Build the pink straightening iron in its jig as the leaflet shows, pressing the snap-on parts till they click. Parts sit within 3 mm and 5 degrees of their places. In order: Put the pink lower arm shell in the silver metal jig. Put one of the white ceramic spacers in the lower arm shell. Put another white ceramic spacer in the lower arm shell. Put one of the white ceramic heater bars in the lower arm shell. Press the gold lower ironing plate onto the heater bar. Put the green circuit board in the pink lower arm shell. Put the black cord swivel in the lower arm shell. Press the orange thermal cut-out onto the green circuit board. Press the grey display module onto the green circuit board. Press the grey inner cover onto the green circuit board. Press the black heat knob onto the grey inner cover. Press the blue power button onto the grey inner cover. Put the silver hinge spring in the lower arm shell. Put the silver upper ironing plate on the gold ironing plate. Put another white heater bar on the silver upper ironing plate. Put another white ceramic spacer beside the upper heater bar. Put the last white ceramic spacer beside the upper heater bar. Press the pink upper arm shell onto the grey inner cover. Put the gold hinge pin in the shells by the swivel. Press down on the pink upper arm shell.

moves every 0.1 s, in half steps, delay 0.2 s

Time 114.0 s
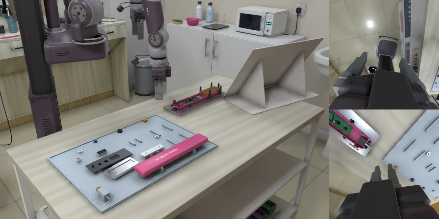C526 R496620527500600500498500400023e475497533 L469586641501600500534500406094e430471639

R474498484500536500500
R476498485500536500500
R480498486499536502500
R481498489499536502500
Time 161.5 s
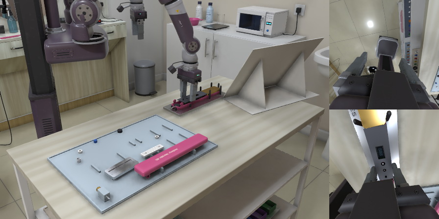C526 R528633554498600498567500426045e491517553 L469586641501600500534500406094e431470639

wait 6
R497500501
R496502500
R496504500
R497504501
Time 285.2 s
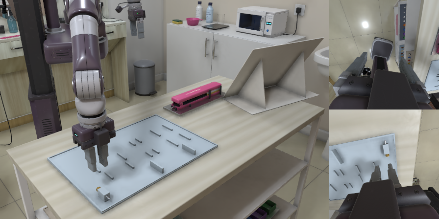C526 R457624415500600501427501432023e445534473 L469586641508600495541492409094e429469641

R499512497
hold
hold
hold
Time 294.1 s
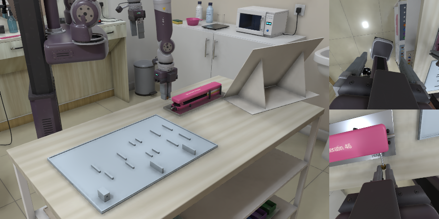C526 R504634559500600500426500433012e488509557 L469586641508600495541492409094e429469640

R511498487
R516498480
R518498479
R518498481
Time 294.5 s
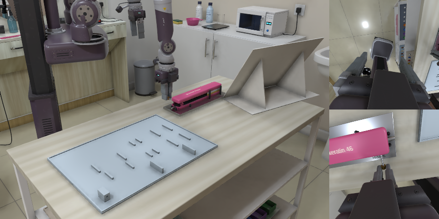C526 R505634558500600500426500433012e489510556 L469586641508600495541492409094e429469641

R514498484
R512498485
R510498489
R507498492
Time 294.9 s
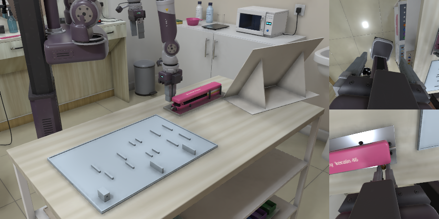C526 R510634553500600500426500433012e490510552 L469586641508600495541492409094e429469641

R505498493
hold
R500498500
hold
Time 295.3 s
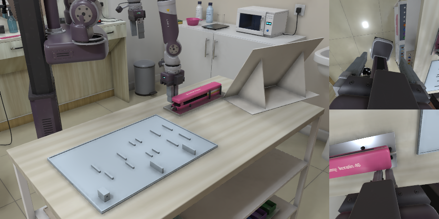C526 R511634551500600500426500433012e491511551 L469586641508600495541492409094e429469641

hold
hold
R497498501500500500514
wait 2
R497498501
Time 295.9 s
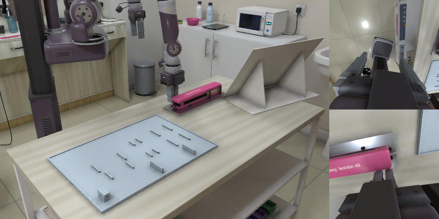C526 R511634551500600499426500433021e491511551 L469586641508600495541492409094e429469641

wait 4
R496498499
hold
hold
hold
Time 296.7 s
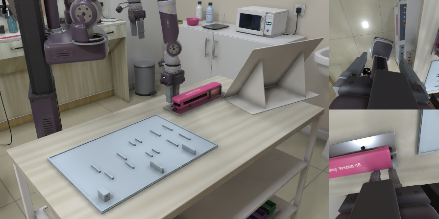C526 R511634551500600499426500433026e491511551 L469586641508600495541492409094e429469640

R490494509
R483484517
R480458518
R483430517500500500524
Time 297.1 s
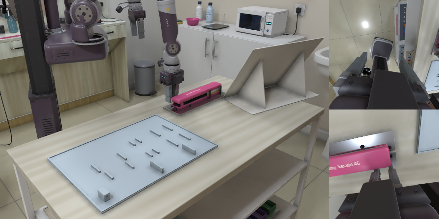C526 R509633553500600499426500433026e489509552 L469586641508600495541492409094e429469640

R484418515
R487420512
R490438509
R493458506
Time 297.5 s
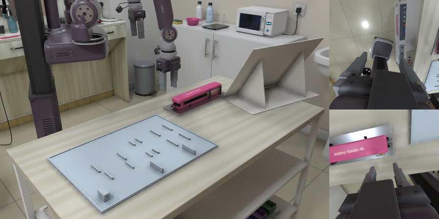C526 R506617556501600499426500433050e480495554 L469586641508600495541492409094e429469640

R495480502
hold
hold
hold
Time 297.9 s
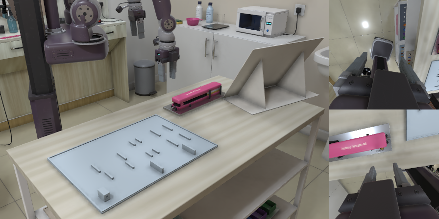C526 R505612557500600499426500433050e477491554 L469586641508600495541492409094e429469640

R497498501
hold
hold
hold
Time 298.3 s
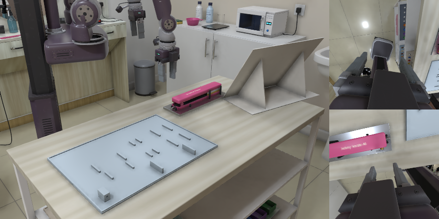C526 R505612557500600499426500433050e477491554 L469586641508600495541492409094e429469640

hold
hold
hold
hold
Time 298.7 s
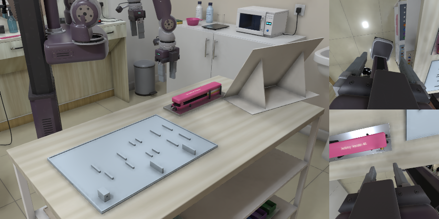C526 R506612557500600499426500433050e477491554 L469586641508600495541492409094e429469641

done
